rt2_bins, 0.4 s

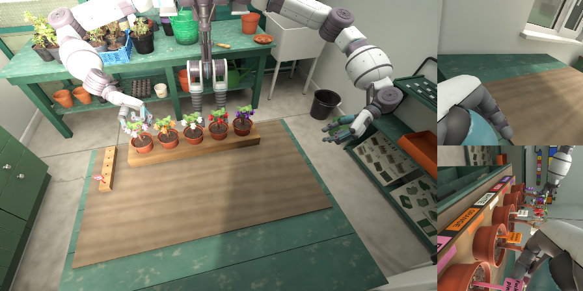R 637 -305 156, 81 16 -56, -17 99 4, 12, tips 24 35 133, 26 80 135, 9 56 78. L 689 486 109, -26 -71 -65, -94 34 0, 21, tips 21 -29 154, 22 -87 155, 9 -54 93. Base. Camera 1236 -17 733, -64 4 -76, 8 100 -1

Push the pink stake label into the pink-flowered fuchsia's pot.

0 129 127 117 128 128 128 255 128 128 128 128 128 128 128 128 128 128 128 128 128 128 128 210 128 128 128 128 128 128 128 128 128 128 128 128
